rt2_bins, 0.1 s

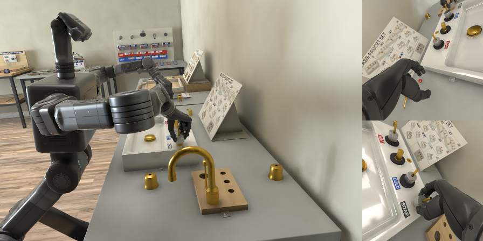R 426 -40 110, 0 0 -100, 77 64 0, 26, tips 16 27 124, 24 68 125, 5 67 125, -10 41 57, -22 42 52. L 387 445 151, 1 -1 -100, -73 68 -1, 49, tips 15 -15 124, 24 -79 126, 6 -79 125, -10 -40 66, -21 -39 59. Base. Camera 367 -1003 519, 7 94 -33, 99 -10 -6

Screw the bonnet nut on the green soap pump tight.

0 128 128 127 127 128 90 225 128 128 128 128 128 128 128 128 128 128 128 128 128 128 128 128 128 128 128 128 128 124 128 128 128 128 128 128 128 128 128 128 128 128 128 128 128 128 128 128
